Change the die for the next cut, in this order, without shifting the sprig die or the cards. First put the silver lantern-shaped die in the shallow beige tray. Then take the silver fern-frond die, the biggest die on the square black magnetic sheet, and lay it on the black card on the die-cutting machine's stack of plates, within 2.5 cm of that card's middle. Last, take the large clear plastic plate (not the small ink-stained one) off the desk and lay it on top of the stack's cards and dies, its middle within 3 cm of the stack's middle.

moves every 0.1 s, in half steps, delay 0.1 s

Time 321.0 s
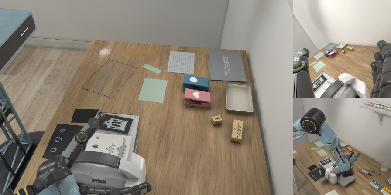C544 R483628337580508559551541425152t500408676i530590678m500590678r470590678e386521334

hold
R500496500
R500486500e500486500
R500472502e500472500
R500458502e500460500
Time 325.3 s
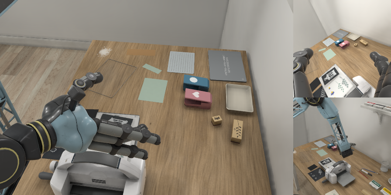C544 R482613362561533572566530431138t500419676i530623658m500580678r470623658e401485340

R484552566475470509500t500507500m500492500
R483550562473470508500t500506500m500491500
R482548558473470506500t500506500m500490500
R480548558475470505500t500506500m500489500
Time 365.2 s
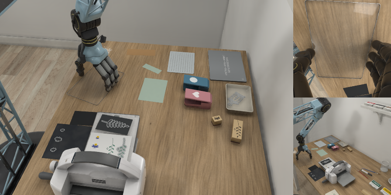C544 R445690476500600500589500455132t500421676i530577678m500577678r470576678e478527415

R498508500
R498506500
R500504498
R500504498
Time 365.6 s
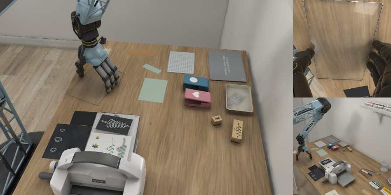C544 R445691476500600500589500455133t500420676i530577678m500577678r470577678e478529415

R500504500
R500504500
R500504500
R500504500
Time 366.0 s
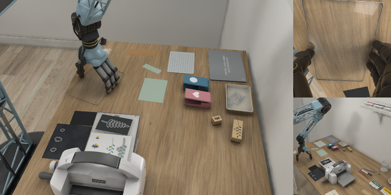C544 R445692476500600500589500455133t500420676i530577678m500577678r470577678e478530415

R500506500
R500500500
hold
hold
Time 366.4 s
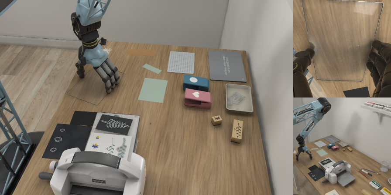C544 R445692476500600500589500455133t500420676i530577678m500577678r470577678e478530415

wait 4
Rm500500501r500499501
Rt500504500i500496501m500496501r500496501
R498502500t500507500i500492500m500492500r500493500
Rt500510500i500489500m500489500r500490500
Ri500488500m500489500r500489500
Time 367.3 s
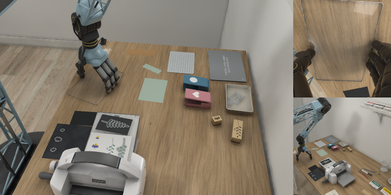C544 R445692476500600500589500455127t500424676i530574678m500574678r470575678e478530415

Rt500498500i500499500m500496500r500495500
Rt500506502i500496501m500497501r500498501
R500502500t500517503i500492502m500492502r500493502
Rt500526502i500487502m500488502r500488502
